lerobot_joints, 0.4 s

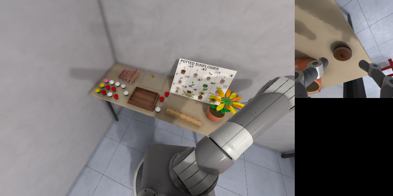R joints 48 58 -6 64 -23 93 60, 445 -475 74, -21 27 -94, -79 -61 0, 68, tips 0 -47 176, 30 125 157, 0 44 178, -30 124 158. Torso joints 702. Base. Camera 12 164 812, 58 6 -81, 10 -99 0
{"j1.pos": 48.2, "j2.pos": 58.3, "j3.pos": -5.6, "j4.pos": 63.6, "j5.pos": -22.9, "j6.pos": 93.2, "j7.pos": 60.4, "grip.pos": 44, "thumb_x.pos": 0.0, "thumb_y.pos": -46.9, "thumb_z.pos": 176.0, "index_x.pos": 30.3, "index_y.pos": 124.8, "index_z.pos": 156.8, "middle_x.pos": 0.0, "middle_y.pos": 44.0, "middle_z.pos": 177.9, "ring_x.pos": -30.3, "ring_y.pos": 123.8, "ring_z.pos": 157.6, "t1.pos": 702.4, "forward.pos": 0.0, "left.pos": 0.0, "turn_left.pos": 0.0}

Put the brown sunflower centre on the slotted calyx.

{"j1.pos": 48.1, "j2.pos": 57.6, "j3.pos": -5.6, "j4.pos": 66.8, "j5.pos": -21.2, "j6.pos": 90.1, "j7.pos": 62.6, "grip.pos": 45, "thumb_x.pos": 0.0, "thumb_y.pos": -46.4, "thumb_z.pos": 175.6, "index_x.pos": 30.3, "index_y.pos": 125.3, "index_z.pos": 156.8, "middle_x.pos": 0.0, "middle_y.pos": 44.7, "middle_z.pos": 178.1, "ring_x.pos": -30.3, "ring_y.pos": 124.3, "ring_z.pos": 157.5, "t1.pos": 702.3, "forward.pos": 0.0, "left.pos": 0.0, "turn_left.pos": 0.0}
